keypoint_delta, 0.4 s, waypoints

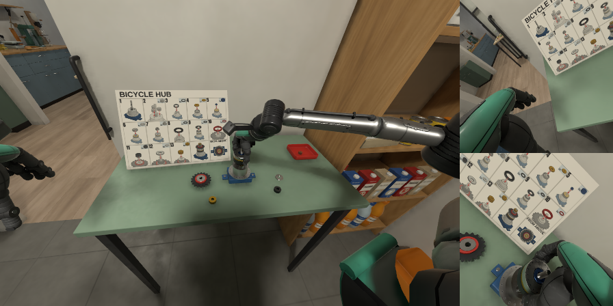R 60 342 430, 1 100 0, -34 0 94, 52, tips 15 13 124, 24 80 126, 6 81 125, -10 43 56, -22 41 51. L -354 254 178, 0 100 0, 41 0 -91, 96, tips 15 12 123, 21 -106 124, 4 -106 125, -13 -107 122, -28 -104 102. Base. Camera 448, 3 61 79, 100 -6 0

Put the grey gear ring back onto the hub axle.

R500524499495500514505500487t501523496i499488499m500489498r500500500l500500500 L500500500 B500500500
